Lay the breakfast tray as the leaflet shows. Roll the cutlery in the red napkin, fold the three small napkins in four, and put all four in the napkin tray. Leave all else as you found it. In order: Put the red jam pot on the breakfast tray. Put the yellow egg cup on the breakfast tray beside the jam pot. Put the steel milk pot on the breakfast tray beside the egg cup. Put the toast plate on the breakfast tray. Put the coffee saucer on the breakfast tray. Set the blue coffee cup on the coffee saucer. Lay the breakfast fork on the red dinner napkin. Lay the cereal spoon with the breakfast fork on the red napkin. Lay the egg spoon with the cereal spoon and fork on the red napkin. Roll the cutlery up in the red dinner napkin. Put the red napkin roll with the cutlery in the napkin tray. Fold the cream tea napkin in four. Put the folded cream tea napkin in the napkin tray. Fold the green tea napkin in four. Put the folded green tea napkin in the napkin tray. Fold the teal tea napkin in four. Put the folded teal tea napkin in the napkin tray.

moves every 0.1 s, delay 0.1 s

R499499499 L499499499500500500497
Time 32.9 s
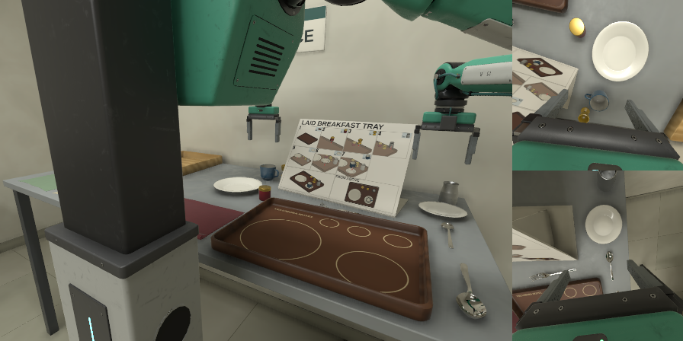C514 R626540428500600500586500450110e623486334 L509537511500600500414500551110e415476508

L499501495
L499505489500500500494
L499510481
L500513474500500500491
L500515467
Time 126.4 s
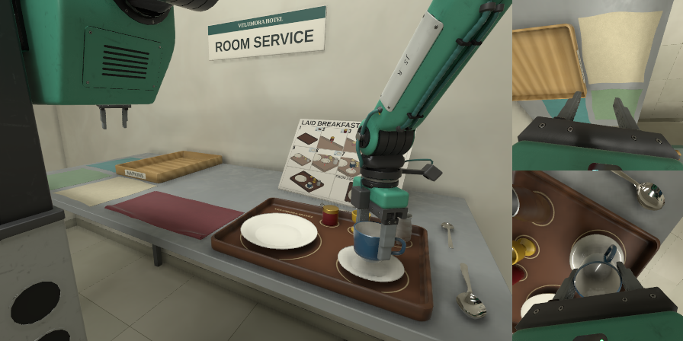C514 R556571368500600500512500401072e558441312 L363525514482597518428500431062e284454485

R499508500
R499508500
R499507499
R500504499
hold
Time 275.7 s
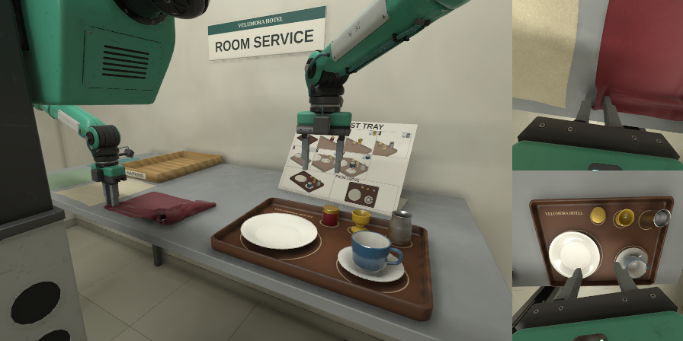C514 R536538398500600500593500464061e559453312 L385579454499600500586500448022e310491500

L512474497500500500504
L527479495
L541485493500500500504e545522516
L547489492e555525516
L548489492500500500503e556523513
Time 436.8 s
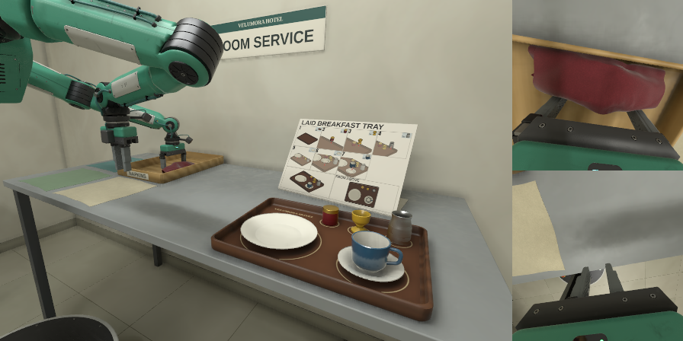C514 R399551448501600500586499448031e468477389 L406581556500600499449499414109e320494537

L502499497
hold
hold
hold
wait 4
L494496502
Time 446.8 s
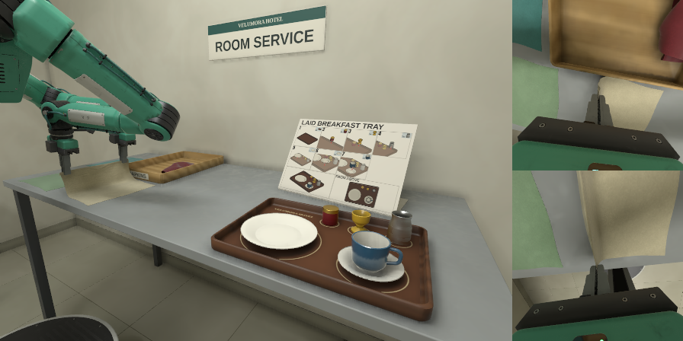C514 R333561479488599508585514449002e430513453 L364562526488599507585514449002e282499551

R521494487502500504500 L521494487503500504500
R521497487502500504500 L521496487502500504500
R521499487502500504500 L521498487502500504500
R520502487502500504500 L520502488503500504500
R519505487503500505500 L520504488504500504500
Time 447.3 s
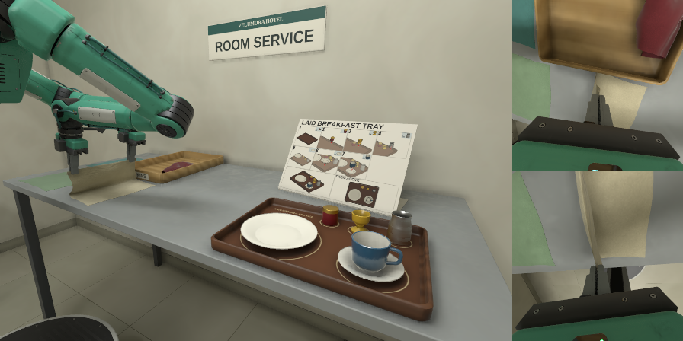C514 R344560473481597511584522450002e443509439 L375561519481597511584522450002e299499546

R519507487503500505500 L520506488503500504500
R519508487503500505500 L519508487503500505500
R519510488503500505500 L518510488503500505500
R518511488503500505500 L518511489503501504500
R517513489503500505500 L517513489503501504500
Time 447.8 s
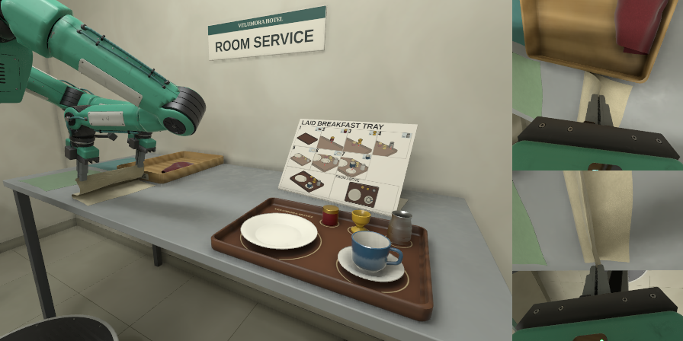C514 R355565466472595517581533452002e454505420 L385565513472595516581532451002e314500537

R516514490503500505500 L516514490503500504500
R515516490503500504500 L515515491503500504500
R513515491502500504500 L513514491503500504500
R511512492502500504500 L511512492503500503500
R508508494 L508508495502500502500
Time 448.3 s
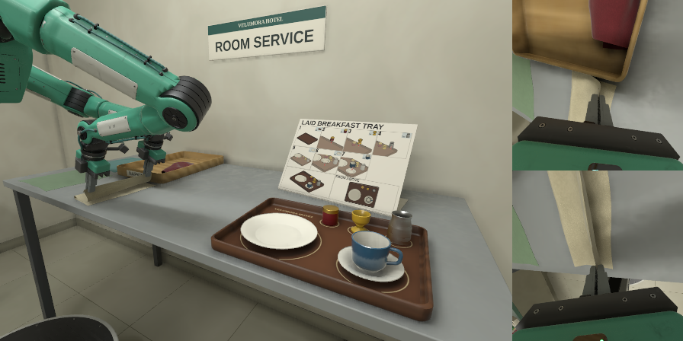C514 R363573462465591521578541453002e459500404 L393573508465591521578541453002e326502526

R503504497501500501500 L503504498
R500501499
hold
L499499499
hold
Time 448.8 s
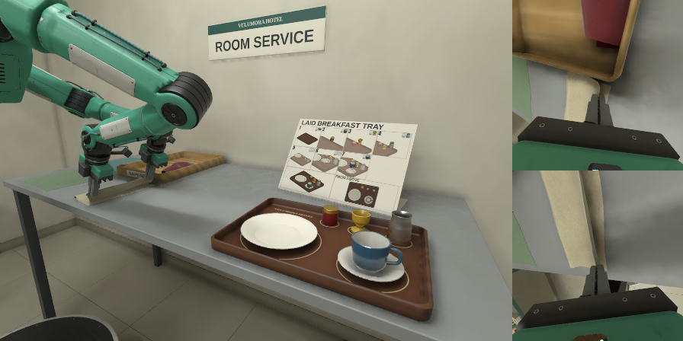C514 R364574461464591522578542454002e460499402 L394574508464591522578542454002e328502524

hold
R497500500 L499499500
hold
hold
R498499500
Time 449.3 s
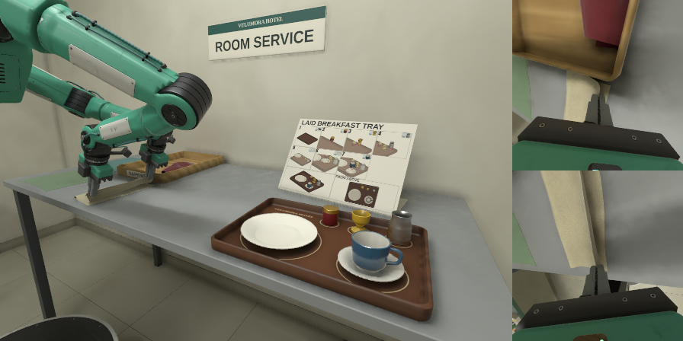C514 R363574461464591522578542454002e460500402 L394574507464591522578542454002e328502524

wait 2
R494495502 L495495502
R490491504499500499500 L491490504499500499500
R487489506499500498500 L488487506499500498500
R486489507499500498500 L488487507499500498500
R487488506499500498500 L489488506499500499500
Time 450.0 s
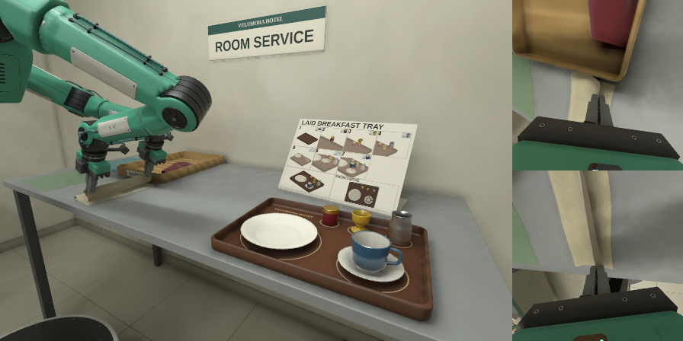C514 R360571463465591521579541453002e458502408 L391571509466592521579539453002e323501530

R488489505 L491490505499500499500
R491493504 L494495502500500500500
R495499502500500501500 L498502500502500502500
R500506499501500503500 L502508498503500504500
R503511496503500505500 L504512497503500505500
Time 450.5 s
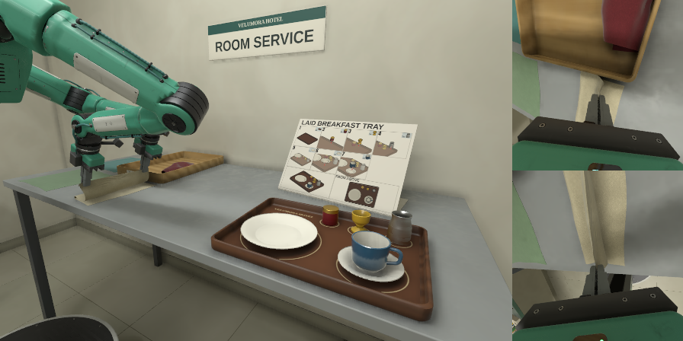C514 R356568466466592521579540453002e457504411 L389569511465591521579540453002e323500530

R505514495504500505500 L504513496503500505500
R505514495503500505500 L503514497503500505500
R503514497503500505500 L503514498503500504500
R503515497502500505500 L502514498503500503500
R502514497502500504500 L502513498502500503500
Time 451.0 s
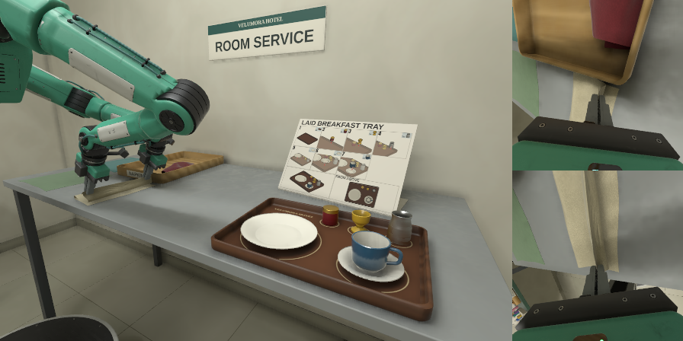C514 R359576464458587526575549455002e458503402 L391576509457587525575550456002e330502522

R502512497502500503500 L501511498502501503500
hold
R499502499 L499501500
hold
hold
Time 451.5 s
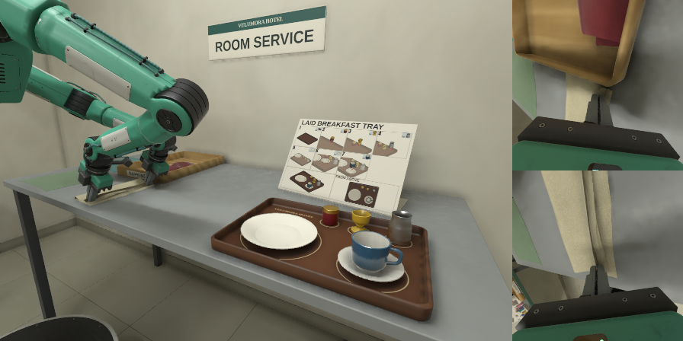C514 R360580463455585528573553456002e458503400 L392580509455585528573553456002e332503519

hold
R499499499
hold
hold
hold
R500499499500500500514 L500499499500500500513
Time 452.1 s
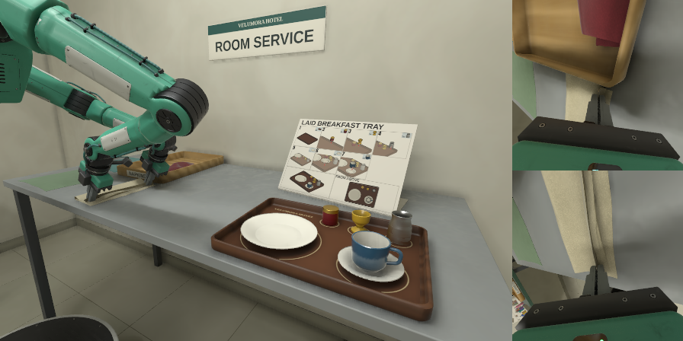C514 R360580463455585527573553456002e458503400 L392580509455585527573553456002e332503518

R501499498 L502499498
R501499498
hold
hold
hold
hold
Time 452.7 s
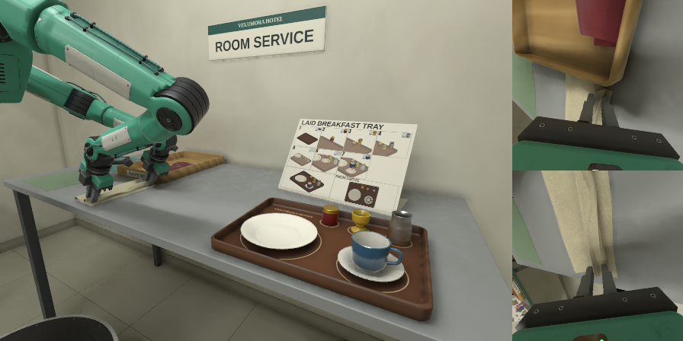C514 R360580463455585527573553456016e458502399 L393580509455585527573553456015e332503518

hold
L498499500
hold
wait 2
R502494497 L502494498
R506489495 L506489496
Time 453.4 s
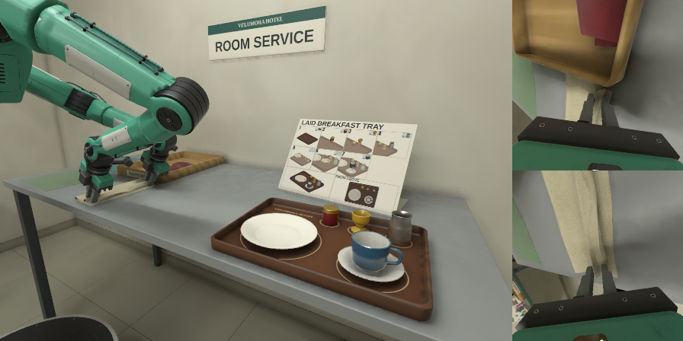C514 R361579463455585527573553456016e459501399 L393580508455585527573553456015e333503518

R508487495 L507486494
R507488495 L506488494
R508488495 L504488495
R509488494499500498503 L502489496499502499503
R514487493497500495500 L499489495496505497500
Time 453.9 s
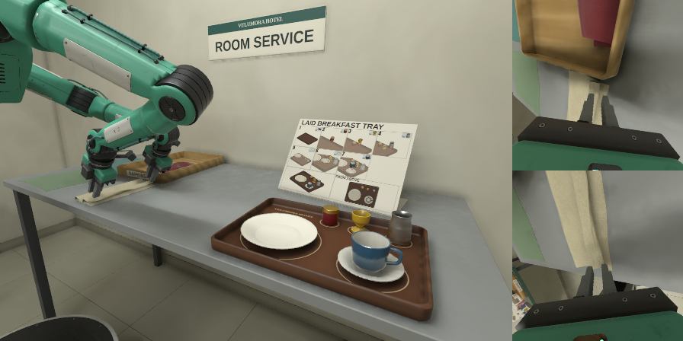C514 R366573460455585527573552456019e462495394 L396574506455585527572552455018e335500517

R520485492495500491504 L495489495494507496504
R526482489493500488500e510478500 L492488494493509494500
R531480487492500486504e510475500 L490487493491512493504
R534478486491500485500 L488486493491513493500
R535477485491500485503 L488485492491513494504
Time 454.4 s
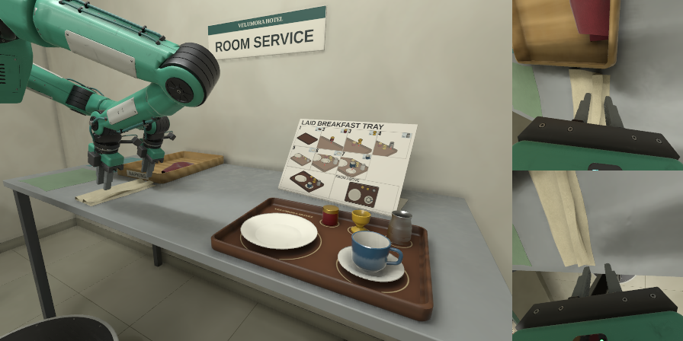C514 R381564454474595516582530451027e466484393 L393568503469593522567538436026e326499528

R537478485491500485500 L488485491490513494500
R539479486491500486500 L489485491490513493503
R542481489494500490500 L488486491490512493500
R545484492497500494500 L488486491491512493503
R547486492498500496500 L488488490492514495500
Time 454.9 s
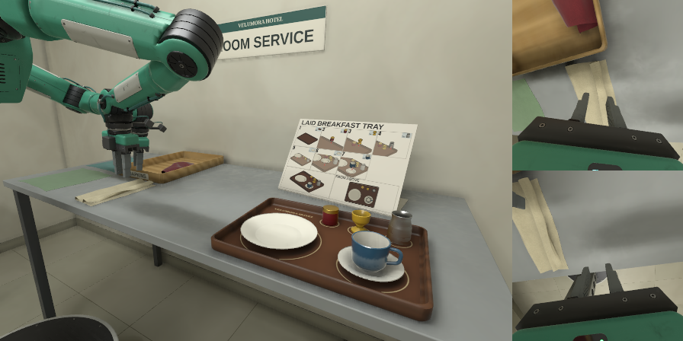C514 R405553447495600504586507449030e469471382 L387560498486599510551516415036e315498538

R547486493498500497503 L487491489494515496500
R544487494498500497500 L486495489496516497500
R540488495 L485497489497517498504
R533490495499500498500 L485498489497517499500
R527492496499500498500 L485498488498517499500
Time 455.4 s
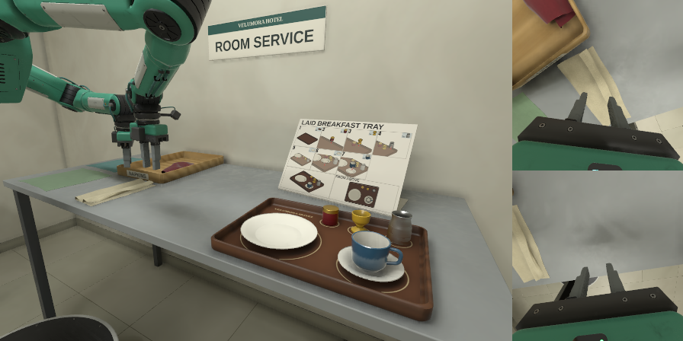C514 R425548444498600501586502449033e466460365 L380558493492599506526508404040e309496543

R520494497499500498500 L484498487498518499500
R514495498 L485498487498517499503
R506497499 L485498488498517499500
R501498499 L485498488498517499500
L485497488498517499500
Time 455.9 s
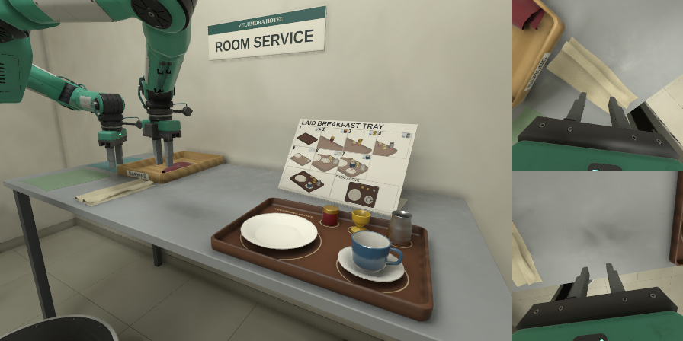C514 R432546443499600500586501449033e464458362 L373557486496600505495505400043e306495545

L485498488497517499504
L485498488497517499500
L485498487498517499500
L486498488498516499500
L487498489498515499500
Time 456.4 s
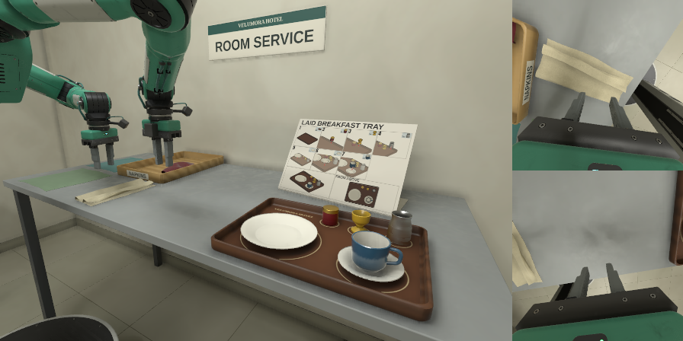C514 R432546443499600500586501449033e464458362 L366556480498600502465501406047e304493547

L489498491498512499500
L490499493499510499503
L492499495499507499500
L495498496499505500500
hold
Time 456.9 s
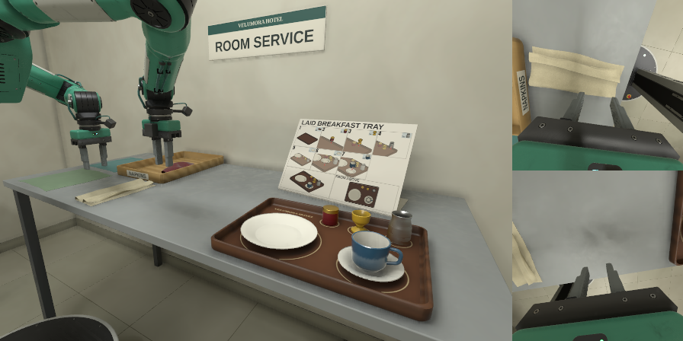C514 R432546443499600500586501449033e464458362 L362556477500600500449500414050e302492548

L498499499500501500500
hold
hold
R493500501500500499500 L500500502499497499500
R487501503499500498500 L502500505498494499497
R481502505499500498500 L504500509497490498500
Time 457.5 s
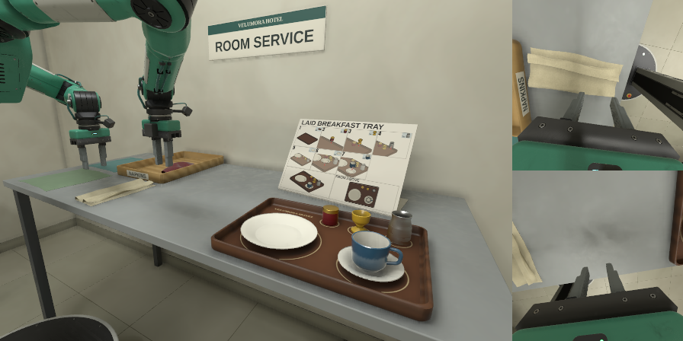C514 R430546443500600500586500449033e465459364 L362556477500600499451499413048e301493548

R477503506498500497500 L506500512496487497500
R471503507498500497500e509512533 L507501514495485497500
R466504508498500496500e509515543 L508501515495483497495
R464504509498500496500 L508501515495482497500
R462505508497500496497 L508501516495483497500
